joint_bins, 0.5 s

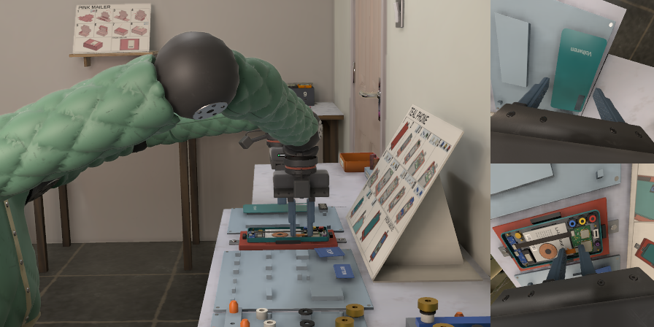R joints 114 -8 -108 86 -64 71 -15, 635 350 854, 0 0 -100, 98 19 0, 23. L joints 129 92 -118 119 93 -100 41, 548 597 867, 0 0 -100, -23 97 0, 84. Torso joints 449. Camera 856 -1073 1269, -23 96 -19, 97 23 -3

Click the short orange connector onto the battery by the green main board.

128 128 128 128 128 128 128 61 128 128 128 128 128 128 128 195 128
